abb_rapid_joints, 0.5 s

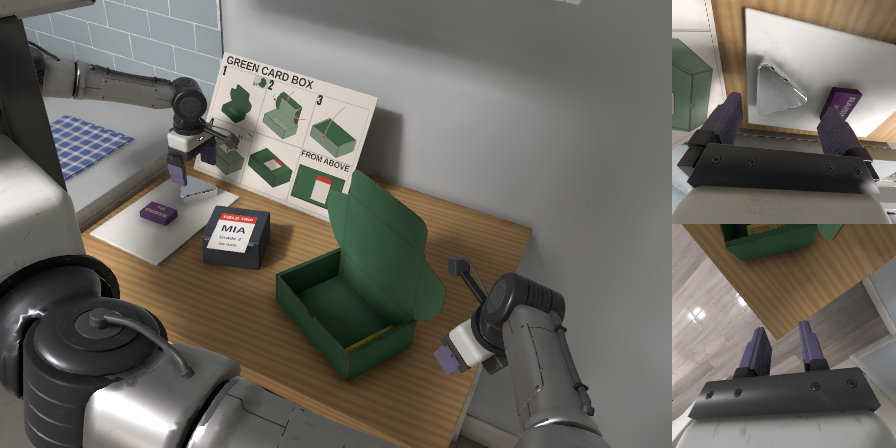R joints 76 67 -89 102 100 -63 -49, 500 -330 172, 7 40 -91, 98 -17 0, 36. L joints 73 56 -92 78 84 -72 -50, 561 432 89, 0 0 -100, -96 -28 0, 94. Torso joints 436. Base. Camera -54 -564 838, 59 52 -62, 70 -71 7
T_ROB_R: MoveAbsJ [75.8,66.5,-88.5,102.5,100.2,-63.4,-49.2], vmax, fine, tool0;
T_ROB_R: g_MoveTo 36.4;
T_ROB_L: MoveAbsJ [73.2,55.9,-92.3,78.2,84.2,-72.3,-50.1], vmax, fine, tool0;
T_ROB_L: g_MoveTo 93.6;
Set_torso [435.7];
Set_base [0.0,0.0,0.0];

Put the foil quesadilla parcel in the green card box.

T_ROB_L: MoveAbsJ [72.2,55.8,-92.3,77.3,83.6,-71.2,-50.7], vmax, fine, tool0;
Set_base [-0.2,-0.1,0.0];
